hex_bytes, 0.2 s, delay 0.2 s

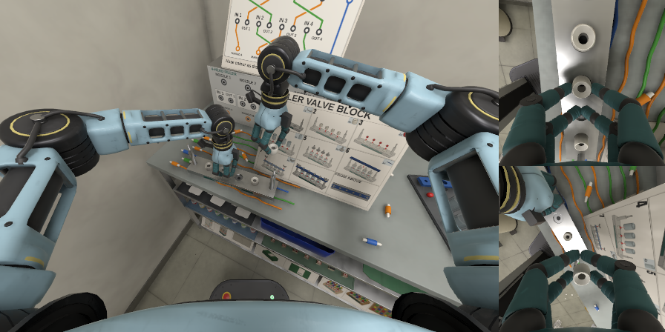R 56 357 360, 0 100 0, 73 0 68, 0, tips 19 -10 128, 19 6 127, -19 19 131, -19 -20 131. L -80 506 371, 0 100 0, 35 0 94, 22, tips 19 19 131, 19 -20 131, -19 -8 128, -19 6 128. Base. Head 0 52. Camera 551, 0 79 61, 100 0 0

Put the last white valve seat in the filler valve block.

800800800800800800FFF800800800800800800800800800800800800800800800800800800D1B80087882780073E8408007DB80C80082480C800800800800800
